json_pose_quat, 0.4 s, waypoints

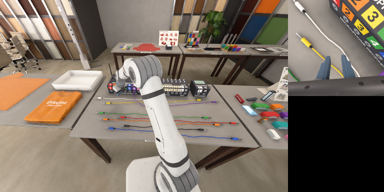R 659 270 936, 24 23 -94, 68 -73 0, 24. Base. Camera 6 139 1490, 73 -10 -68, -13 -99 0
{"arm": {"position": [0.659, 0.270, 0.936], "rotation": [0.063, -0.916, -0.363, -0.158], "gripper": 0.024}, "base": [0.000, 0.000, 0.000]}

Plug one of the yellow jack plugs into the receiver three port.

{"arm": {"position": [0.646, 0.328, 0.932], "rotation": [0.098, -0.813, -0.556, -0.141]}}
